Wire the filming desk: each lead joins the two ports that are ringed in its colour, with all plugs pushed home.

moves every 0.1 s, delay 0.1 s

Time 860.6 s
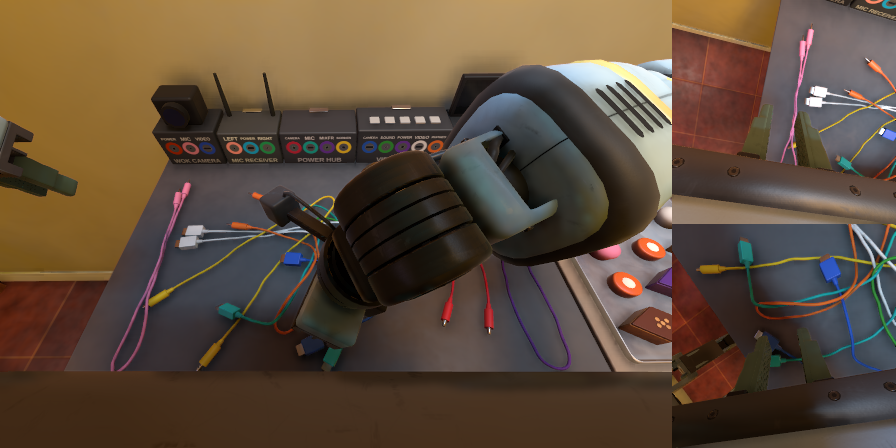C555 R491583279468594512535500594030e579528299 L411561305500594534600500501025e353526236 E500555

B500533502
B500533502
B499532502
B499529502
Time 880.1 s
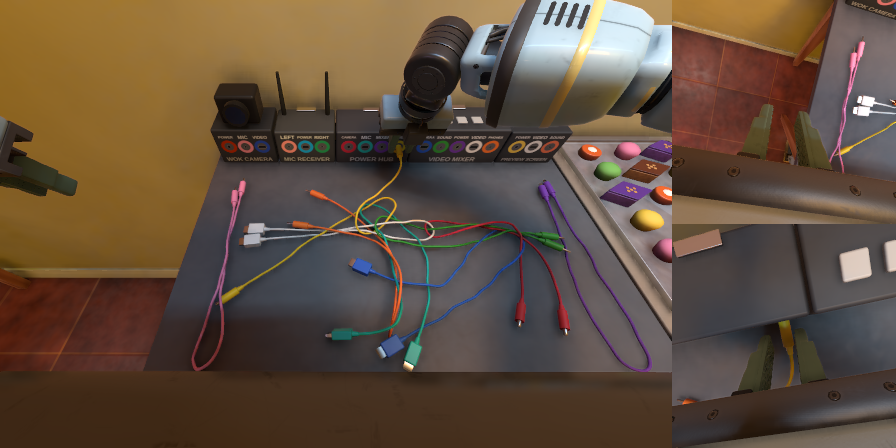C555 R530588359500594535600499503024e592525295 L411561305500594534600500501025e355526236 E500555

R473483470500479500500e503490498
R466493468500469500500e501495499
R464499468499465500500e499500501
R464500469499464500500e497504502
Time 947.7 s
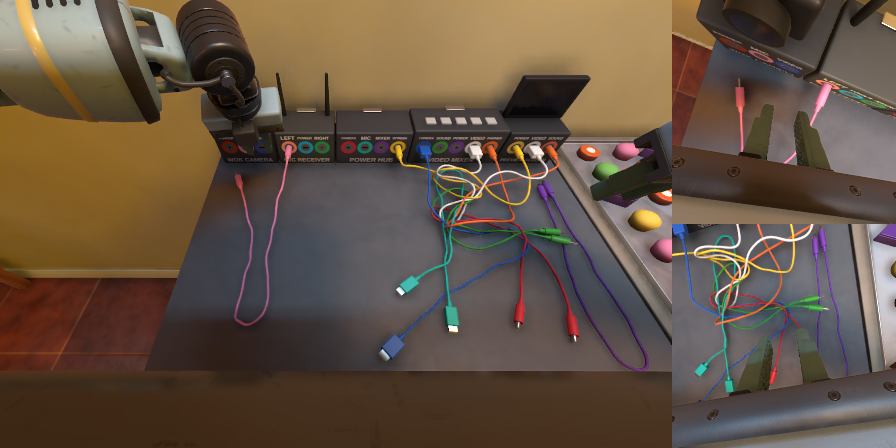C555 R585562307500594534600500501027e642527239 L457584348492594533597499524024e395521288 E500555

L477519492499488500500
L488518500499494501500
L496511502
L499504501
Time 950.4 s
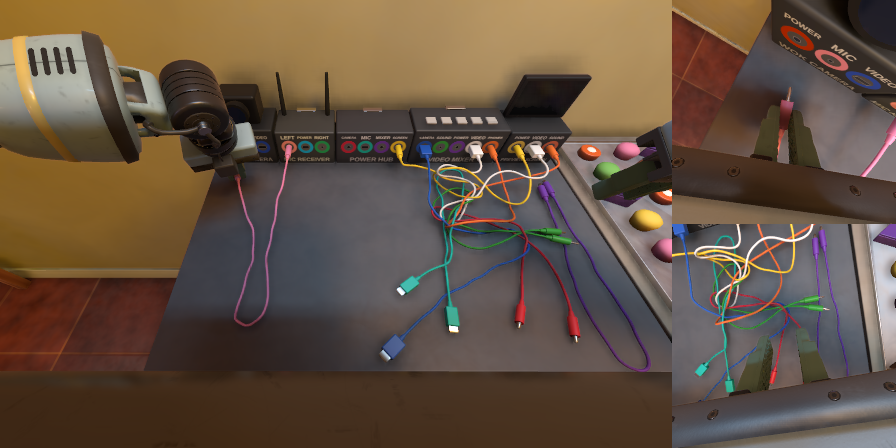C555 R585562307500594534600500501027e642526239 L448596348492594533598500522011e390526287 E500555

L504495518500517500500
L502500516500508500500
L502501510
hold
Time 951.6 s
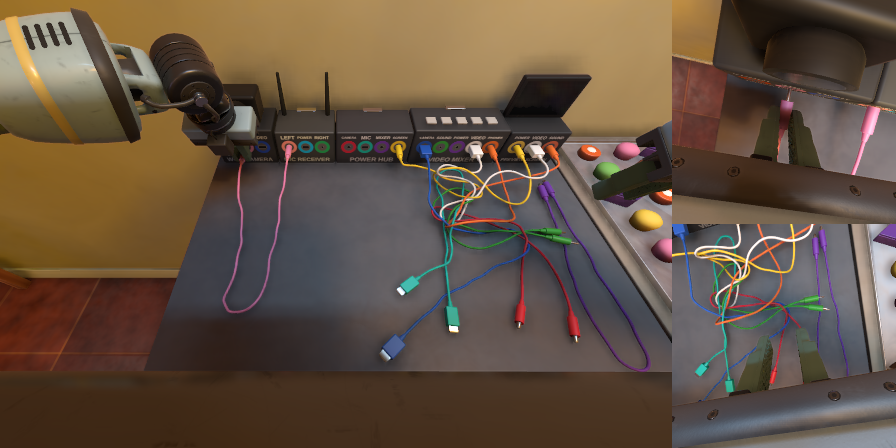C555 R585562307500594534600500501027e642526239 L450595359500594534600500500011e393528289 E500555

L500499513502500500500
L499499513503500500500
L499500515
L499499514503500500500
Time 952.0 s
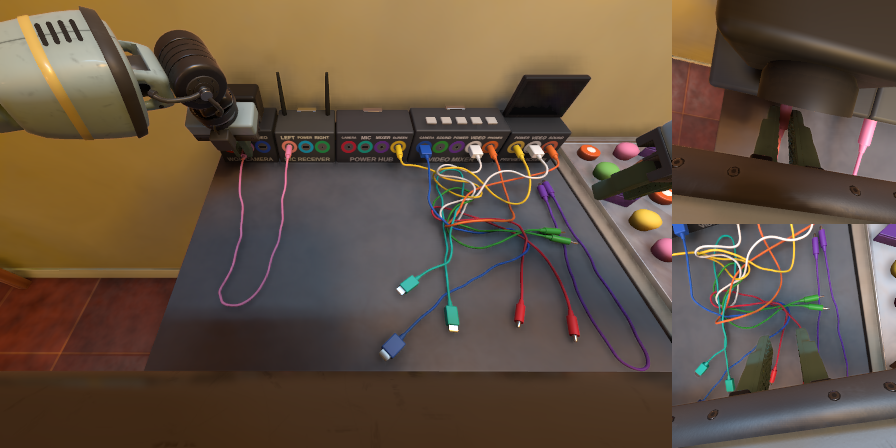C555 R585562307500594534600500501027e642526239 L450595361500594534600500500011e395528290 E500555

hold
L499500514
hold
hold
L499500507503500499500e499495499
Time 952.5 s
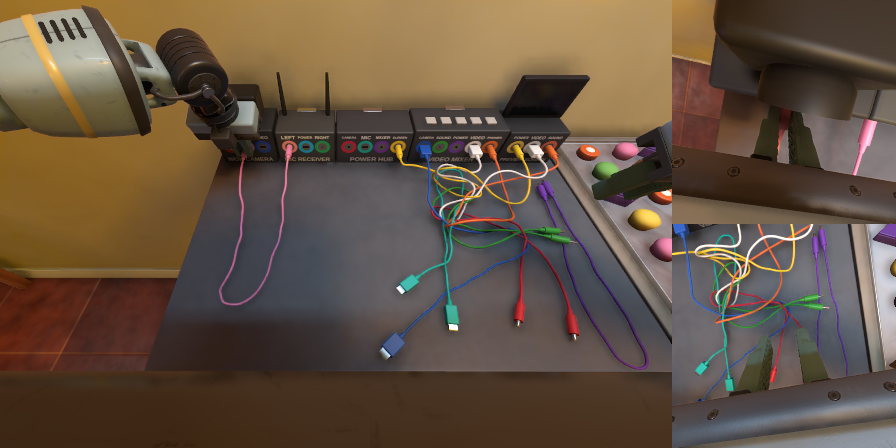C555 R585562307500594534600500501027e642527240 L450595361500594533600501500011e396529291 E500555

L499499502502500499510e497495498
L500499500502500500508
hold
hold
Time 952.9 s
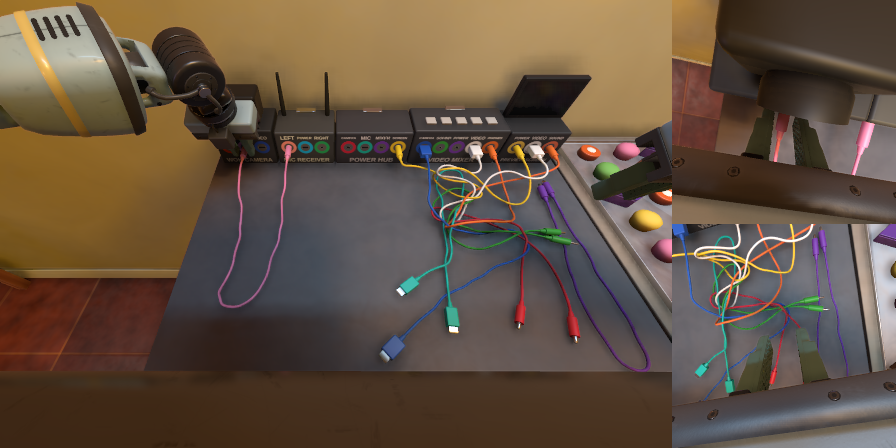C555 R585562307500594534600500501027e642526238 L450595360500594534600500500019e395527289 E500555

L499499499
L500493497
L502485493500499500511
L506477483500495500500
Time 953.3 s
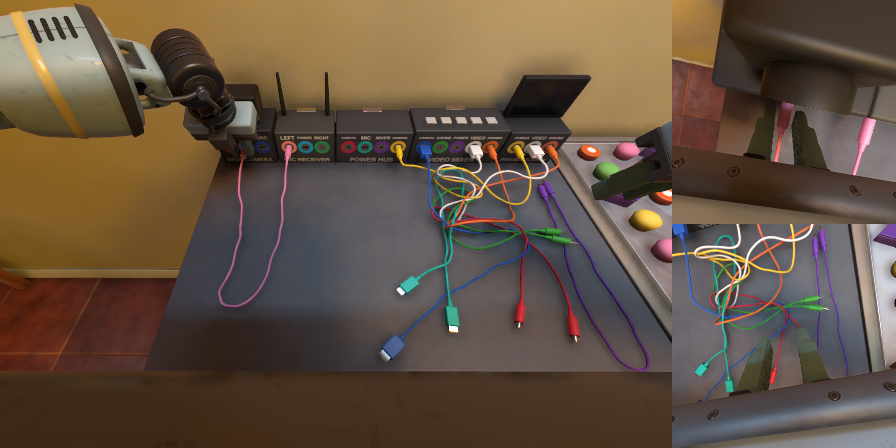C555 R585562307500594534600500501027e642526238 L450592359500594535600500500019e394525288 E500555

L511475474500489500500
L515482469500479500500
L518492468499470499500
L518498470499465499500e523488509
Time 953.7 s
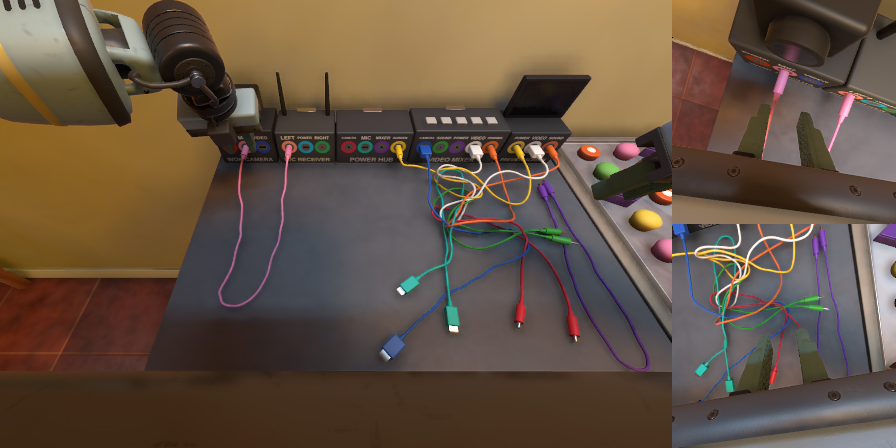C555 R585562307500594534600500501027e642526239 L455584348492594534597500523030e396520289 E500555

L517500471499464500500
L516500471499463500500
L516500471500463499500
L516501472500464499500
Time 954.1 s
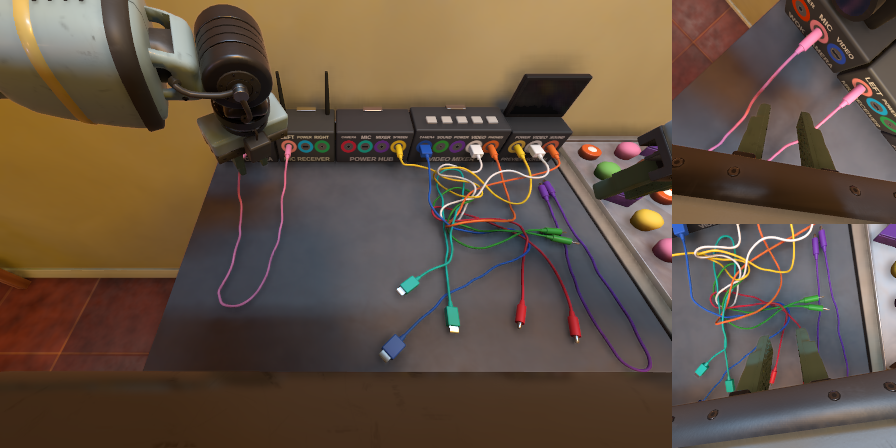C555 R585561306500594534600500501027e642526239 L462583336476594525572500569030e406516293 E500555

L517501471499464499500
L518500471499463500500
L518500471499463500500e522497505
L518500471500464499500
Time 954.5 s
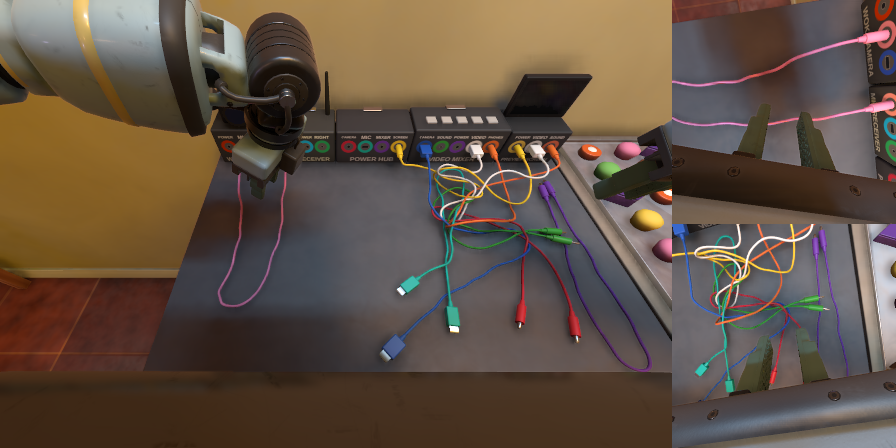C555 R585562306500594534600500501027e642526238 L470583322466594506519501598030e416516296 E500555

L519500470500464499500
L519500470500464499500
L520500470499464500500
L522500468499467500500
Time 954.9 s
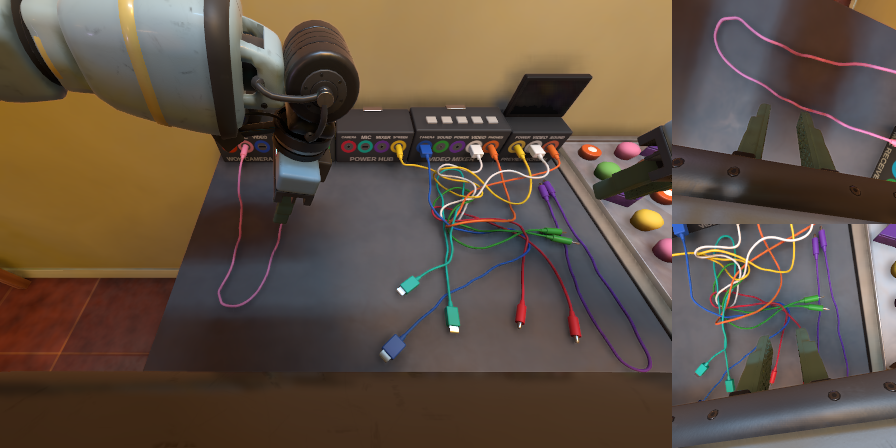C555 R585562306500594534600500501027e642526239 L477583311467594491473500596030e422516297 E500555

L523500468500472500500
L519500473500482500500e510495500
L513500480500491500500
L507500490
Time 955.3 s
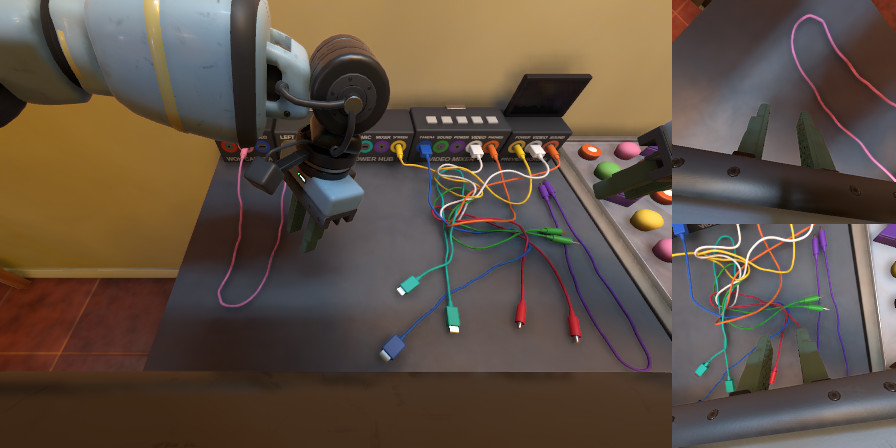C555 R585562307500594534600500501027e642526239 L486583298472594480442500581030e427515297 E500555

hold
hold
hold
hold
B500497500
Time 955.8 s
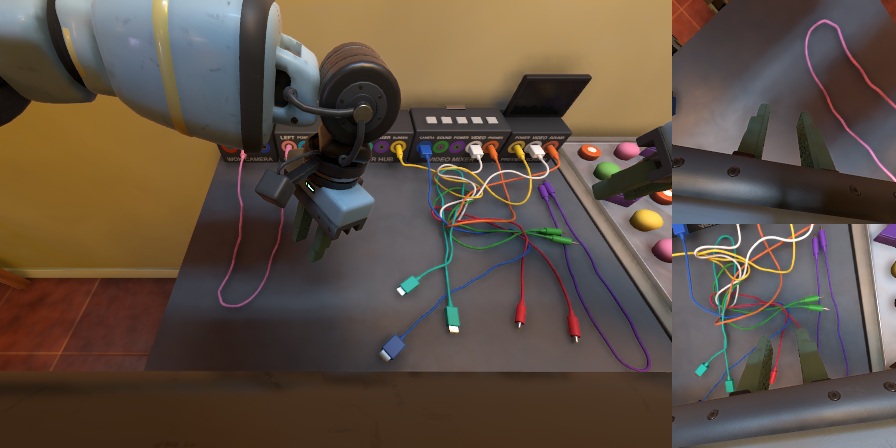C555 R585562307500594534600500501027e642526239 L487583297472594480441500581030e427515297 E500555

B500492500
B500486500
B500480500
B500475500
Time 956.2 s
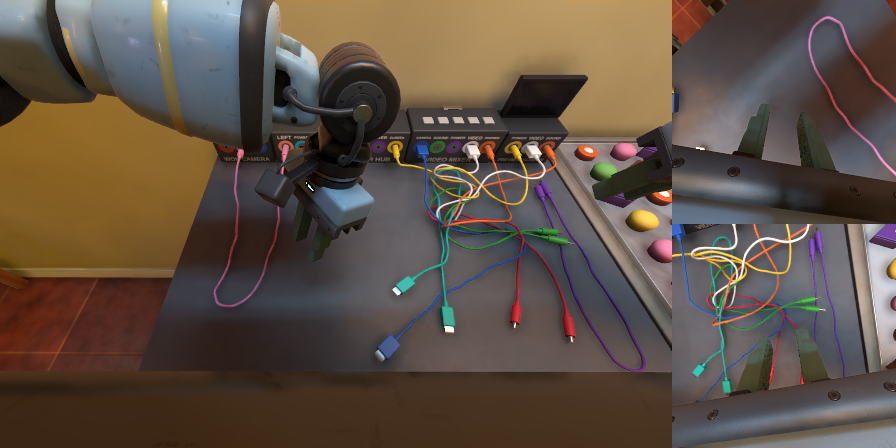C555 R585562306500594534600500501027e644526238 L487583297472594480441500581030e429515297 E500555

B500472501
B500469501
B500466500
B500464500
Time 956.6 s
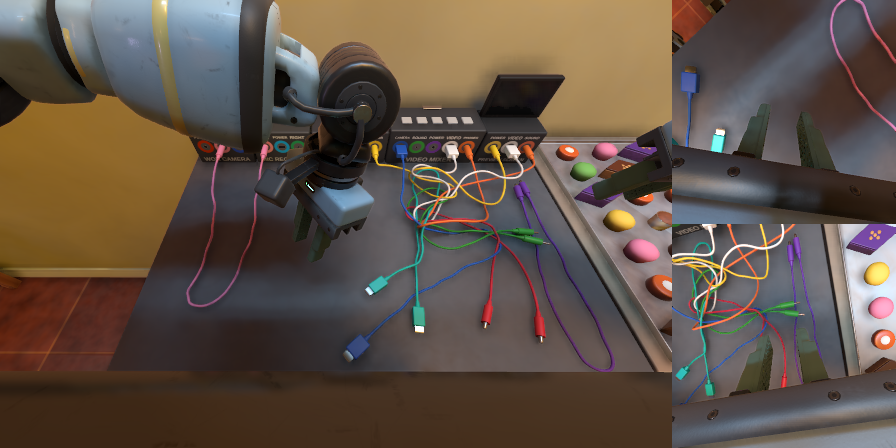C555 R585562307500594534600500501027e644526238 L487583297472594480441500581030e430515297 E500555

B500463500
B500464501
R500500500 B500466501
B500468500
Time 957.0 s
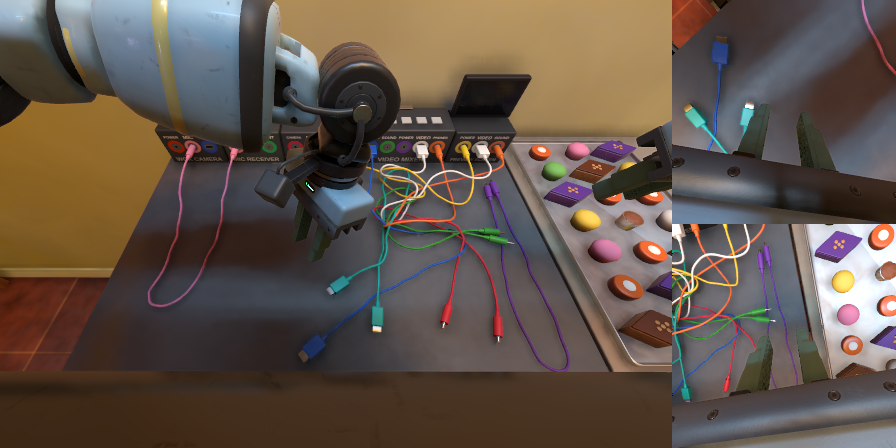C555 R585562307500594534600500501027e643526239 L487583297472594480441500581030e429515297 E500555

B499471500
B499475500
B500480501
B500485500
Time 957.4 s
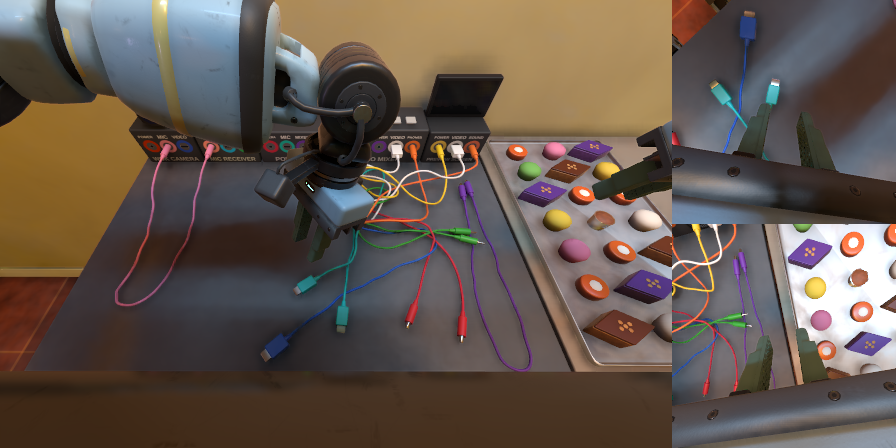C555 R585562307499594534600500501027e642526239 L487583297472594480441500581030e428515298 E500555

B500490500
hold
hold
hold
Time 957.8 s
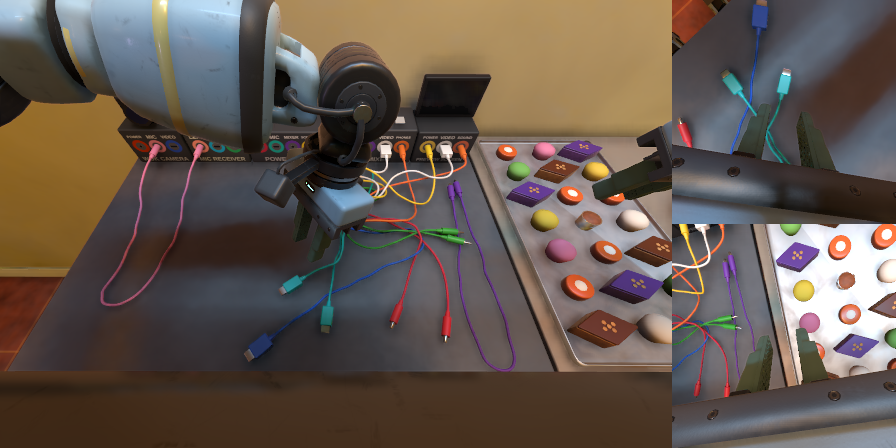C555 R585562307499594534600500501027e641526239 L487583297472594480441500581030e427515297 E500555

hold
hold
hold
hold
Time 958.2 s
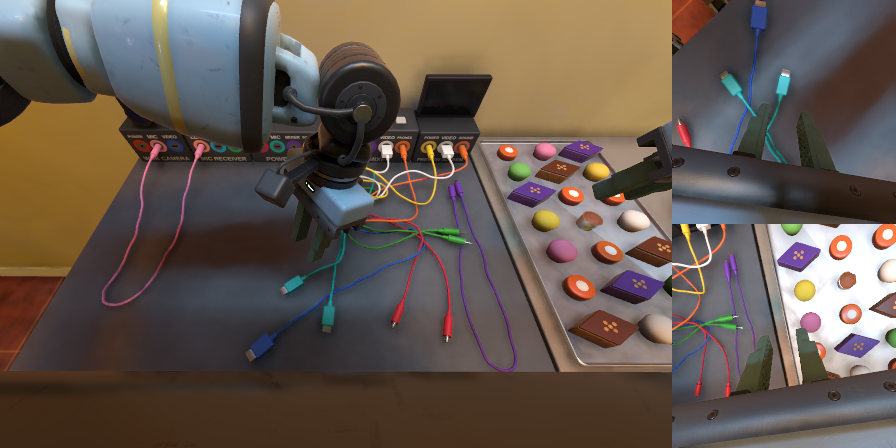C555 R585562307500594534600500501027e642526238 L487583297472594480441500581030e427515297 E500555

hold
L498508498
L495516496
L494519496
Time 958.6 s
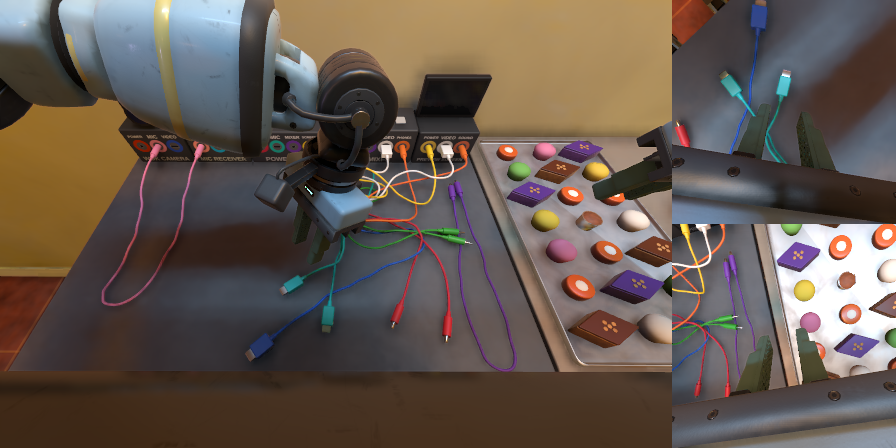C555 R585562307500594534600500501027e642526238 L486586296472594480441500581030e426517298 E500555

L495517496
L496511497
L499504499
hold
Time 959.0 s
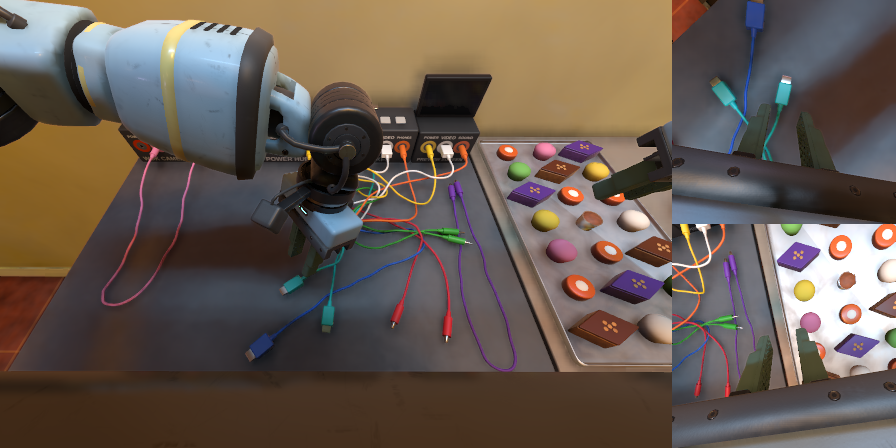C555 R585562307500594534600500501027e642526238 L485591295472594480441500581030e425519298 E500555

hold
L498507498500501500500
L495515495
L492523493
L491527493
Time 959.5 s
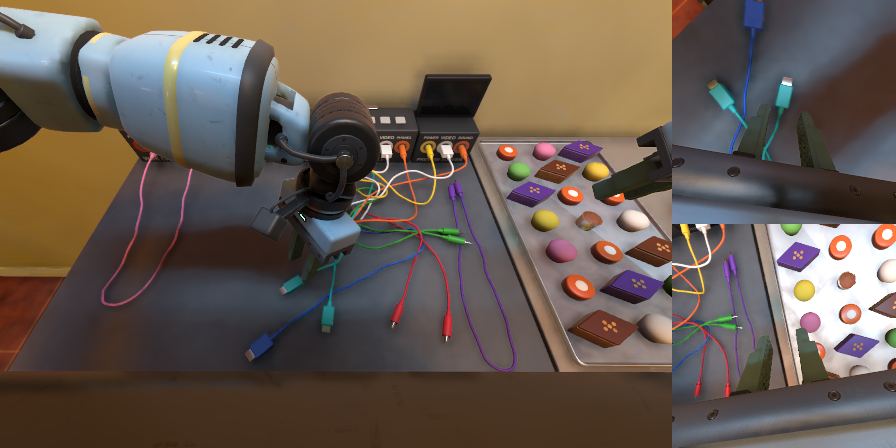C555 R585562307500594534600500501027e642526238 L483597293472594480442500581030e424522299 E500555

L493523494
L496515496
L498507498
hold
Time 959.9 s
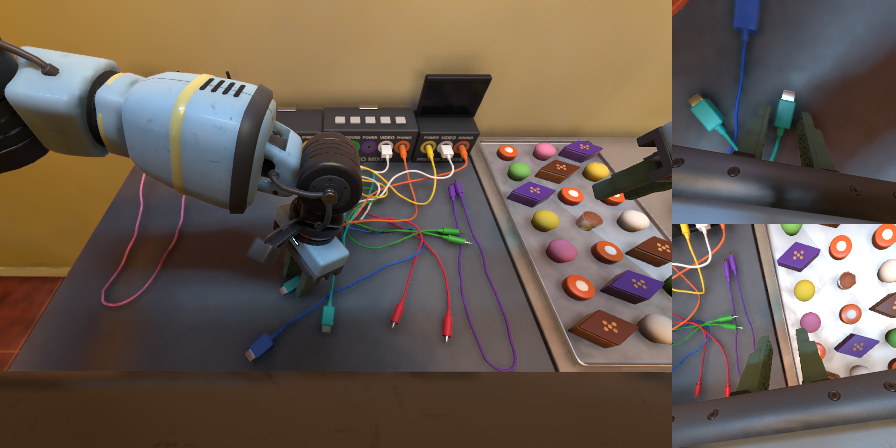C555 R585562307500594534600500501027e642526238 L481604291472594480442500581030e423526299 E500555

hold
L500500500500500500470
hold
hold
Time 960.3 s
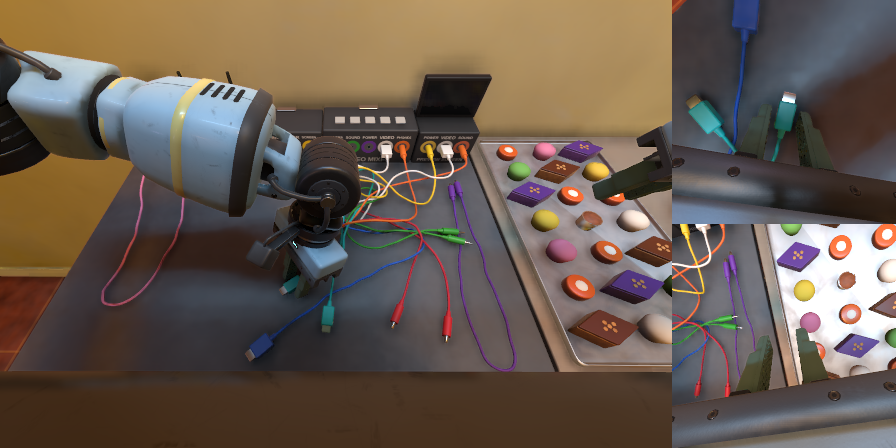C555 R585562307500594534600500501027e642526238 L481604291472594480442500581017e423526299 E500555

hold
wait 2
L500492500
L500482501500501500500
L498468504500506500500e497479497
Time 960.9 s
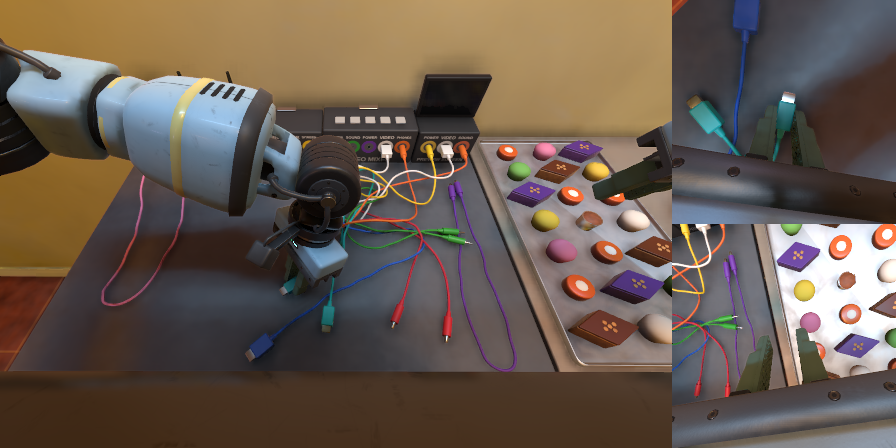C555 R585562306500594534600500501027e642526238 L481602291472594480442500581017e422524299 E500555

L497459508499513500500e497473494
L494460517500523500500
L492469525500532501500
L491477532501536501500
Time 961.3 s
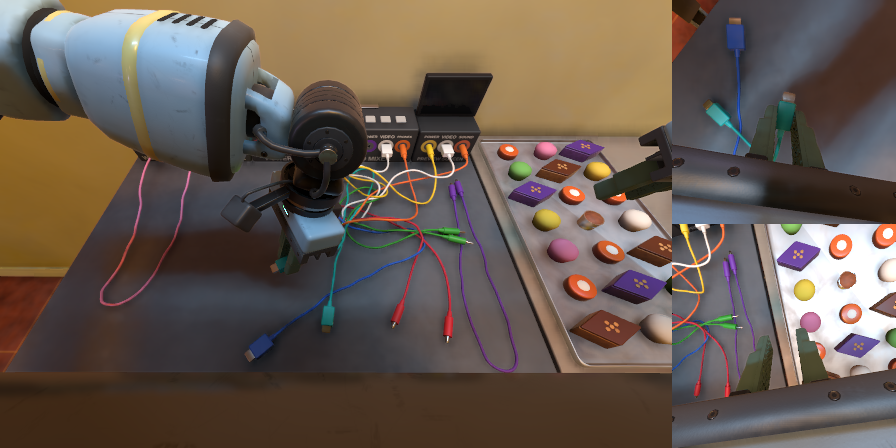C555 R585561306500594534600500501027e642526238 L479585296468594488464500593017e421514296 E500555

L490488535500536501500
L490494537500537500500
L490498538500537500500e489500498
L490500538501537500500e487499497
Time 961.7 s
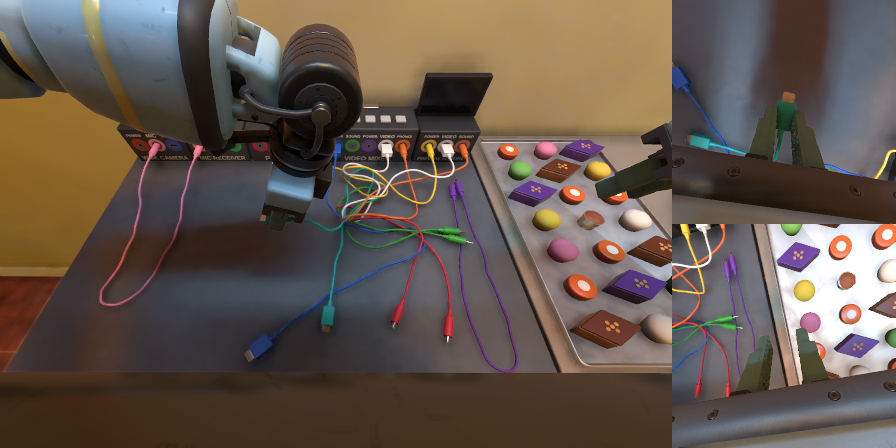C555 R585561306500594534600500501027e642526238 L475580311466594505518501598017e418514295 E500555

L491500537501537501500e486501497
L491501536501537501500e483502496
L492500537500537500500
L492500537500537500500
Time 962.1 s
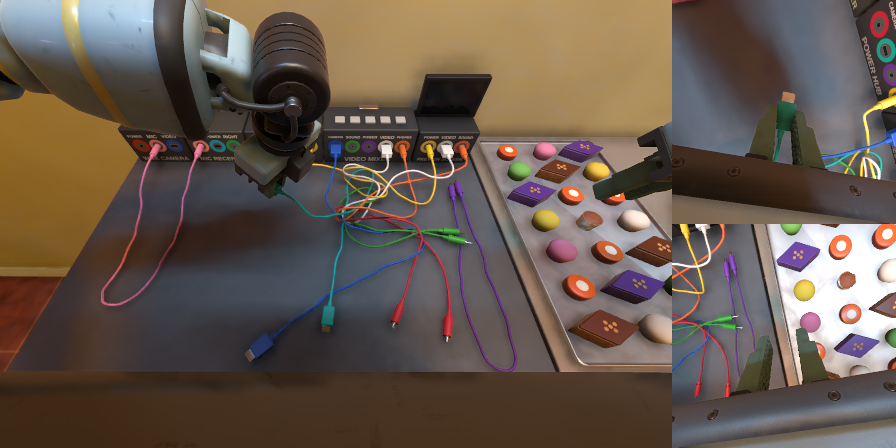C555 R585562306500594534600500501027e642526238 L471581328474594523567500575017e411515294 E500555

L492502536500536500500
L493506535501536500500
L494510536501536500500
L495518536500532501500
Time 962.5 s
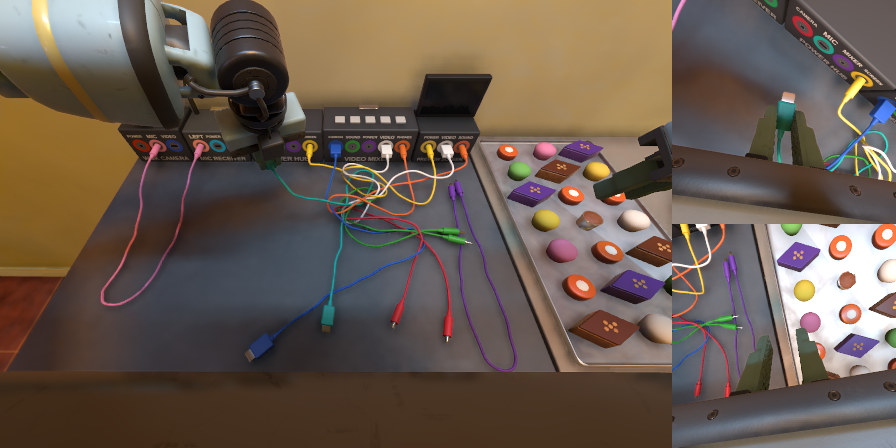C555 R585561306500594534600500501027e642526238 L467584345492594533597500524017e403520292 E500555

L496524535500525501500
L498524526501514500500
L499518515501506500500
L500510506
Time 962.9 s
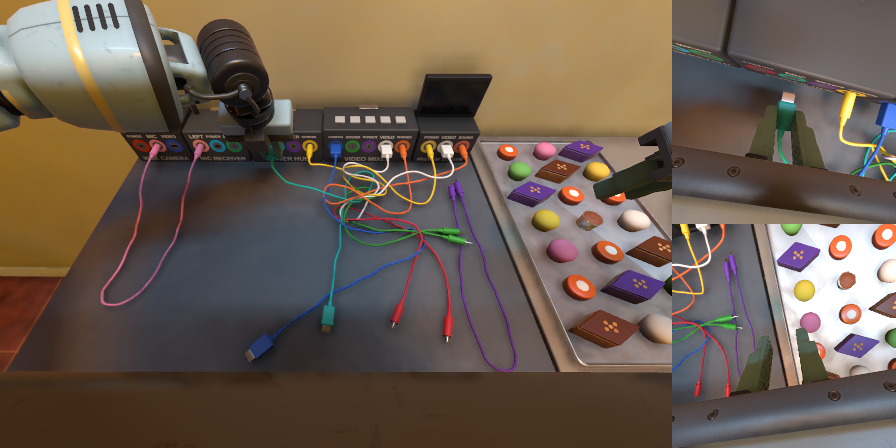C555 R585562306500594534600500501027e642526238 L466593356500594535600500500017e404527294 E500555

hold
hold
hold
L501500502
L501501504
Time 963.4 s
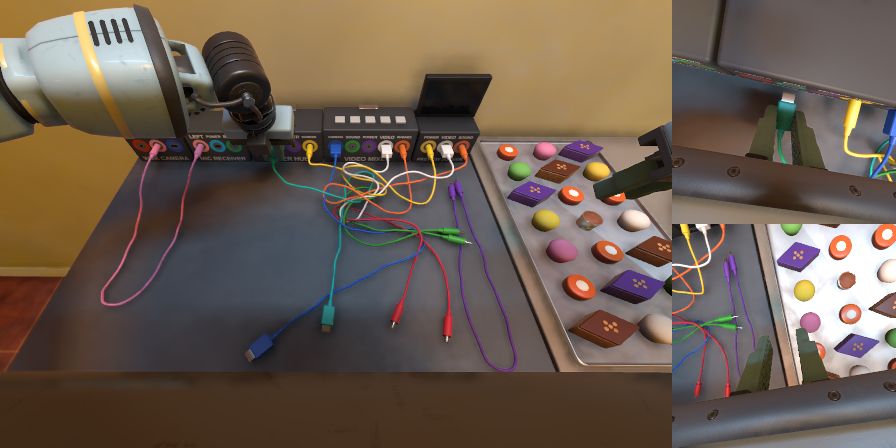C555 R585561306500594534600500501027e642526238 L466594357500594535600500500017e404528294 E500555

L501501505499500500500
L500500506
L499500508500499500500
L499499510e506497502
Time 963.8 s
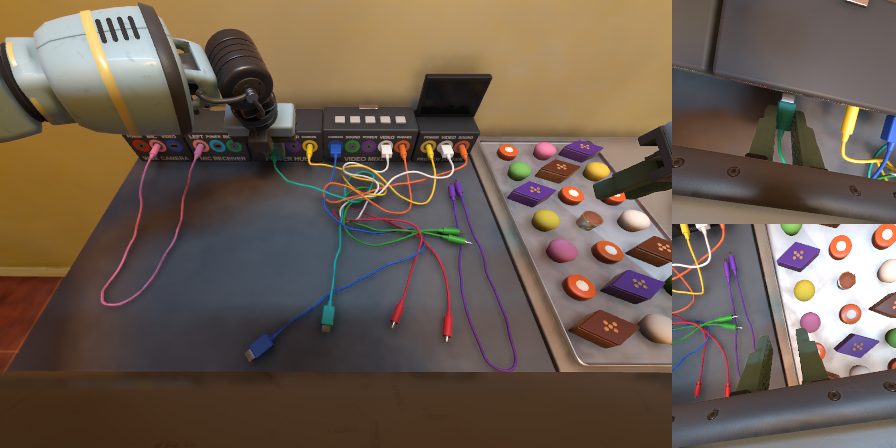C555 R585561306500594534600500501027e642526238 L466594359500594533600500500017e406528295 E500555

L500500512502500500500
L500500515504500500500
L499500516
L499500517
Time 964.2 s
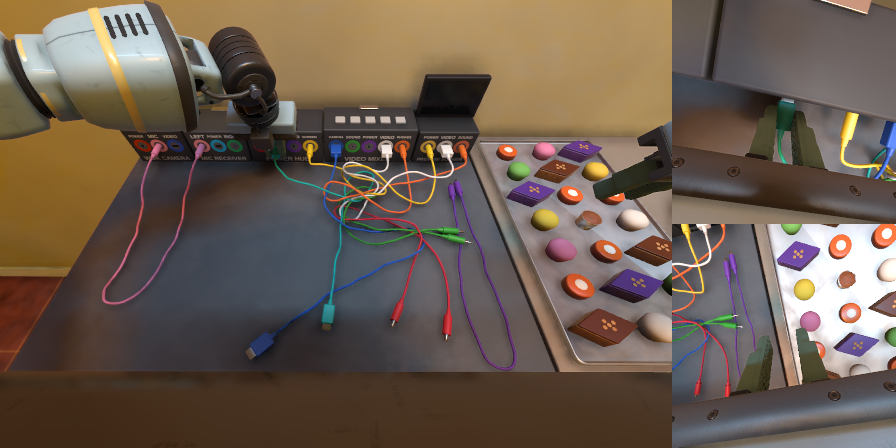C555 R585561307500594534600500501027e642526239 L466594362499594534600501500017e408528296 E500555

hold
hold
hold
L500500507
